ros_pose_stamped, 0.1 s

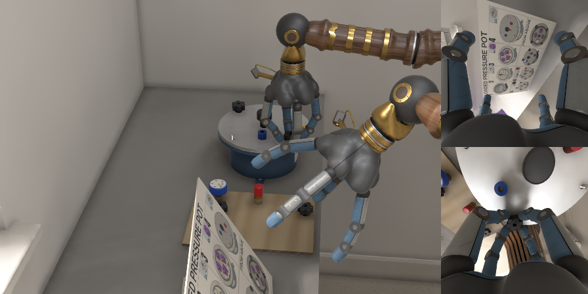R 460 -371 132, -1 -1 -100, -100 -2 1, 36, tips 0 -27 180, 25 0 179, 0 28 180, -25 0 179. L 556 150 291, 64 -9 -76, -54 -76 -36, 195, tips 0 110 179, 110 0 179, 0 -110 179, -110 0 179. Base. Camera 810 1203 1078, -9 -85 -52, -99 12 -2
right_pose: {position: {x: 0.4596, y: -0.3705, z: 0.1315}, orientation: {x: 0.713, y: -0.702, z: -0.001, w: 0.006}}
right_gripper: {position: 0.0360}
right_thumb: {thumb_x: 0.0000, thumb_y: -0.0274, thumb_z: 0.1796}
right_index: {index_x: 0.0248, index_y: 0.0005, index_z: 0.1793}
right_middle: {middle_x: -0.0004, middle_y: 0.0282, middle_z: 0.1797}
right_ring: {ring_x: -0.0254, ring_y: 0.0004, ring_z: 0.1792}
left_pose: {position: {x: 0.5559, y: 0.1497, z: 0.2913}, orientation: {x: -0.876, y: 0.339, z: -0.335, w: 0.079}}
left_gripper: {position: 0.1954}
left_thumb: {thumb_x: 0.0000, thumb_y: 0.1097, thumb_z: 0.1788}
left_index: {index_x: 0.1098, index_y: 0.0000, index_z: 0.1788}
left_middle: {middle_x: 0.0000, middle_y: -0.1098, middle_z: 0.1788}
left_ring: {ring_x: -0.1098, ring_y: 0.0000, ring_z: 0.1788}
base: {forward: 0.0000, left: 0.0000, turn_left: 0.000}

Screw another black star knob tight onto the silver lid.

right_pose: {position: {x: 0.4594, y: -0.3704, z: 0.1311}, orientation: {x: 0.789, y: -0.614, z: -0.001, w: 0.006}}
right_gripper: {position: 0.0404}
right_thumb: {thumb_x: 0.0000, thumb_y: -0.0304, thumb_z: 0.1786}
right_index: {index_x: 0.0283, index_y: 0.0000, index_z: 0.1783}
right_middle: {middle_x: -0.0003, middle_y: 0.0312, middle_z: 0.1787}
right_ring: {ring_x: -0.0289, ring_y: 0.0004, ring_z: 0.1783}
left_pose: {position: {x: 0.5559, y: 0.1498, z: 0.2913}, orientation: {x: -0.876, y: 0.339, z: -0.335, w: 0.079}}
left_ring: {ring_x: -0.1099, ring_y: 0.0000, ring_z: 0.1788}
base: {forward: 0.0000, left: 0.0001, turn_left: 0.000}
